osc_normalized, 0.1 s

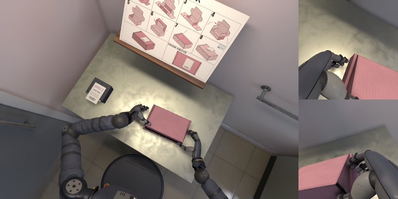R 488 -156 99, 24 81 -53, 95 -31 -4, 69, tips 13 5 124, 21 90 126, 6 88 125, -13 86 122, -28 88 109. L 517 79 119, 4 -74 -67, -74 -47 47, 95, tips 16 7 124, 21 -103 125, 4 -104 126, -12 -104 122, -28 -103 103. Base. Camera 381 16 1231, 20 8 -98, 40 -92 0

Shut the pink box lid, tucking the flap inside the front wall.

[0.000, 0.000, 0.000, 0.000, 0.000, 0.000, -0.48, -0.001, -0.020, 0.002, 0.000, 0.007, 0.000, 0.000, 0.006, 0.000, 0.000, 0.025, 0.000, 0.001, 0.019, -0.011, -0.004, 0.005, -0.013, 0.011, -0.036, -0.006, -0.94, 0.000, 0.000, 0.000, 0.000, 0.000, 0.000, 0.000, 0.000, 0.000, 0.000, 0.000, 0.000, 0.000, 0.000, 0.000, 0.000, 0.000, 0.000]
